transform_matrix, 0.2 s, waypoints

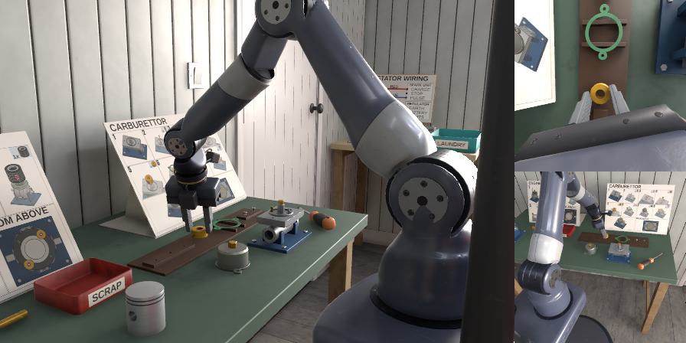R 586 -20 42, 16 -28 -95, -88 -47 -1, 36. Base. Camera -160 664 382, 63 -75 -21, -77 -64 0
matrix: 0.446 -0.880 0.161 0.586 -0.833 -0.474 -0.284 -0.020 0.326 -0.008 -0.945 0.042; gripper: 0.036
base: 0.000 0.000 0.000

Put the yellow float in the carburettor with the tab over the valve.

matrix: 0.626 -0.743 0.238 0.563 -0.709 -0.669 -0.223 -0.039 0.324 -0.029 -0.945 0.072; gripper: 0.032
base: 0.001 0.000 0.000
